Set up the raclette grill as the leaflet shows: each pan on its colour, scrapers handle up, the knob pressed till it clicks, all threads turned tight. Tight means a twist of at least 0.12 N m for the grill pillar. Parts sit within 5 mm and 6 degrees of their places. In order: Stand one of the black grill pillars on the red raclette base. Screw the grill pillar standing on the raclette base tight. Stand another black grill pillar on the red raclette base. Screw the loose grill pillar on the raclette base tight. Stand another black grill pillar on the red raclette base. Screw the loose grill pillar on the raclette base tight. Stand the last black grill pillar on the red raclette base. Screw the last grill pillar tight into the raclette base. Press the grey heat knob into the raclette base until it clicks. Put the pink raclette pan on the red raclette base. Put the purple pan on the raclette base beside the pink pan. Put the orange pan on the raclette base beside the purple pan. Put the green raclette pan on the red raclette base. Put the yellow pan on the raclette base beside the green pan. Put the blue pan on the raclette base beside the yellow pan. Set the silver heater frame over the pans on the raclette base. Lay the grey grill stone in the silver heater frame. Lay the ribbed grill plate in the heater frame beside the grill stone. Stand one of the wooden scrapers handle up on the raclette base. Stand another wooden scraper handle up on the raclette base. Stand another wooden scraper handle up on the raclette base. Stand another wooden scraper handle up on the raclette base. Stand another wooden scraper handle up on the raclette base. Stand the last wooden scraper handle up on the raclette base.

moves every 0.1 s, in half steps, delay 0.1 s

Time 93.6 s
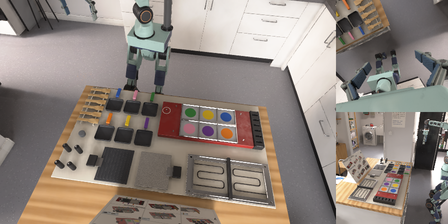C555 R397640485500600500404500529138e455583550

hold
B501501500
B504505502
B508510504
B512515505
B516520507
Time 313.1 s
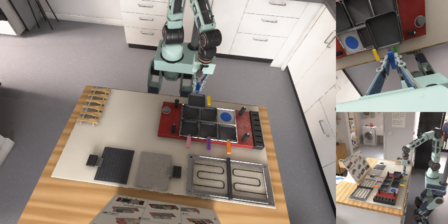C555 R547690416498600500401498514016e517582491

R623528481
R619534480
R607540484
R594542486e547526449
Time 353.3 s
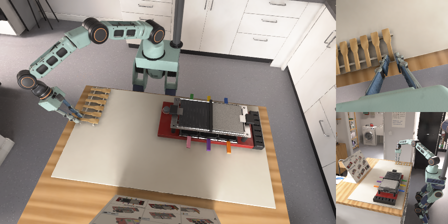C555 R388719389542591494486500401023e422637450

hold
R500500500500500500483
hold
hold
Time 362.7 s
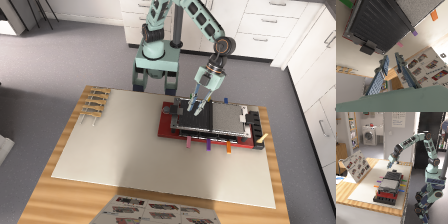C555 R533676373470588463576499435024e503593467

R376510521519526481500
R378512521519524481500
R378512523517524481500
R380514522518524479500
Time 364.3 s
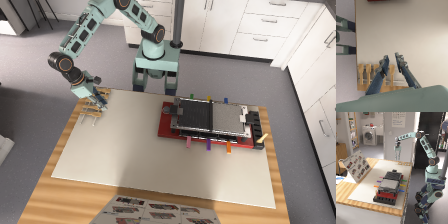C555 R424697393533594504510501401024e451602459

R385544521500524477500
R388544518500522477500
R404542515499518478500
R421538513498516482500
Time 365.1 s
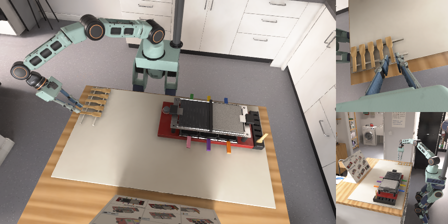C555 R389712399557582493487501401024e418636456

hold
hold
hold
hold
R499510502
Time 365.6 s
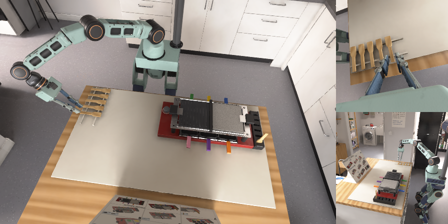C555 R389712399557582493486501401024e417637457

R499520502500498500500
R499530504
R501534504
R501526503
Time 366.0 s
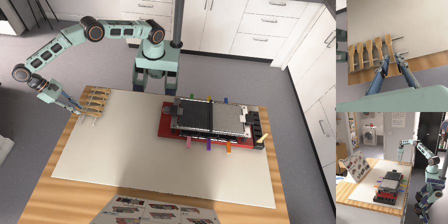C555 R389716399557582493487501401024e417639456

R500516500497500501500
R500508500
hold
hold
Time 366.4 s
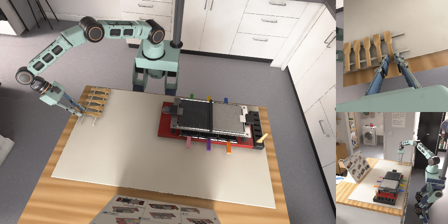C555 R389720400557582492487500401024e416639457

R498500499500500500483
hold
R500500500
hold
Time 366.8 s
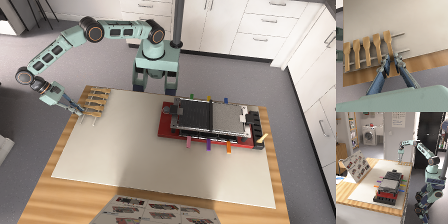C555 R389720399557582492487500401013e416639457

hold
hold
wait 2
R503492499
R507482498501498503500
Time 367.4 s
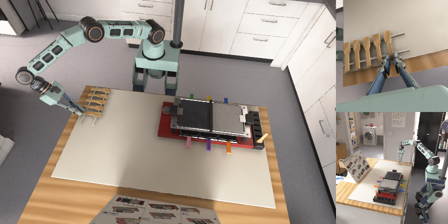C555 R389720400557582492487500401013e416639457

R524468498502494505500
R544454494501490509500
R571442491502486513500
R593436488502482518500e587396499
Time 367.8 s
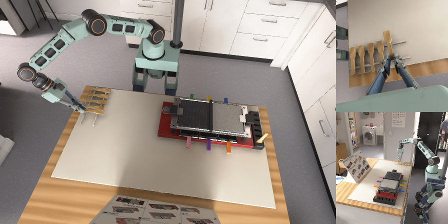C555 R396712398553585496492500400013e421630457

R606434486501478522500e601398503
R611434486501478522500e600410511
R613434486499478521500
R613434484499478521500
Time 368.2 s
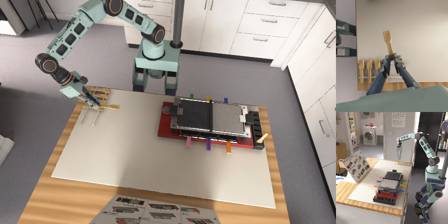C555 R419697395538592503507500400013e442608458

R615438485499476521500
R618440484497476522500
R618444484495478521500
R618446484495478521500
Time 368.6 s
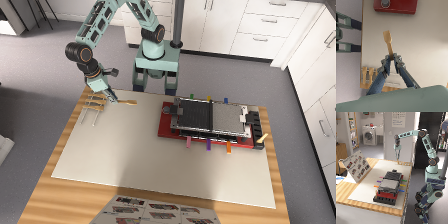C555 R445684392521598506525500403013e462594465

R618448484493476519500
R618446482493476519500
R618448484491476520500
R620452482489476519500
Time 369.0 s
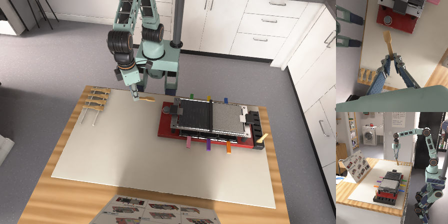C555 R471672388504600502542501409013e475588472

R622456483489476519500
R623458481487476519500
R625462482485476518500
R625462482485476520500
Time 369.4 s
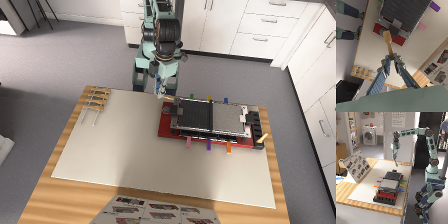C555 R498662384489599492558500418013e485587475

R625464482485476518500
R625466480483476518500
R625470480481474517500
R627472481480474514500
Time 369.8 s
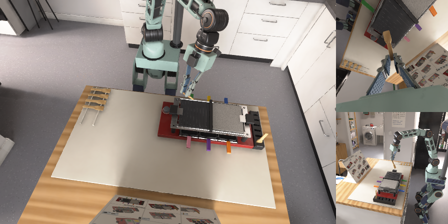C555 R526654380477595477572501430013e494589471

R629474481480474514500
R627478481478474514500
R628480479478474514500
R630482479476474513500
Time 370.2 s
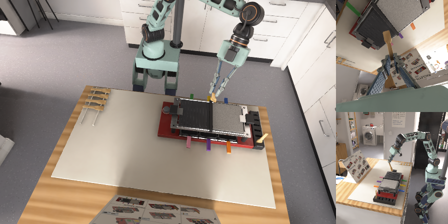C555 R554648376473587459584501446013e508595465

R630486479475474510500
R630488479476474509500
R631490478476474509500
R631496476474472508500
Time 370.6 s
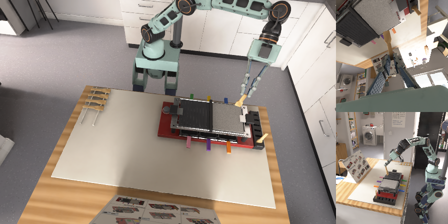C555 R583645372475576440593500462013e526605461

R631500478472472507500
R622506479473474505500
R604532481478480503500
R575560484484484503500
